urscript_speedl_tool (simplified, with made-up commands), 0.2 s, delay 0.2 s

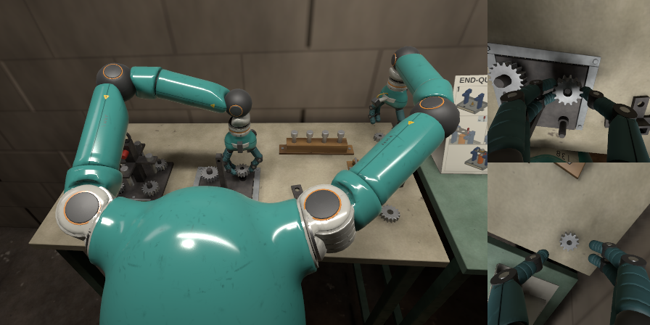R 429 658 825, -1 100 1, -45 -1 89, 61, tips 0 -40 145, 12 38 147, -12 38 146. L -51 663 659, -2 100 0, 100 2 -2, 36, tips 0 26 145, 12 -27 146, -12 -26 147. Base. Camera 1571, -5 70 72, 100 7 0

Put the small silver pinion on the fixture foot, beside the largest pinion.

right: speedl(in_tool([0.000, 0.000, 0.000, 0.00, 0.00, 0.00]), a=5)
right: rq_move(130)
right: set_thumb([0.000, 0.000, 0.000])
right: set_index([0.000, 0.000, 0.000])
right: set_middle([0.000, 0.000, 0.000])
left: speedl(in_tool([0.002, 0.005, 0.040, 0.00, 0.00, 0.00]), a=5)
left: rq_move(213)
left: set_thumb([0.000, 0.000, 0.000])
left: set_index([0.000, 0.000, 0.000])
left: set_middle([0.000, 0.000, 0.000])
set_base([0.000, 0.000, 0.00])
